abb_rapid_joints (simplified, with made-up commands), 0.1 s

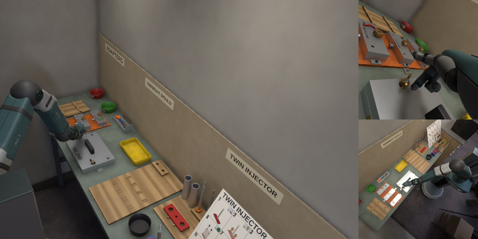R joints 46 49 106 -30 5, 515 -440 54, 25 -18 -95, 62 -73 30, 0, tips 52 87 90, 16 55 126, 6 44 75. Torso joints 628. Base. Camera -711 -75 1069, 63 -53 -57, -58 -81 12
MoveAbsJ [45.7,49.2,106.5,-30.1,5.0], v10, fine, tool0;
g_MoveTo 0.0;
Set_thumb [52.5,86.8,90.2];
Set_index [15.8,54.7,126.4];
Set_middle [6.0,43.6,74.6];
Set_torso [628.4];
Set_base [0.0,0.0,0.0];

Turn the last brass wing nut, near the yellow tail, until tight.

MoveAbsJ [45.6,49.0,106.9,-30.3,5.1], v30, fine, tool0;
Set_thumb [31.4,45.8,80.2];
Set_index [10.9,52.3,125.3];
Set_middle [6.0,43.7,75.1];
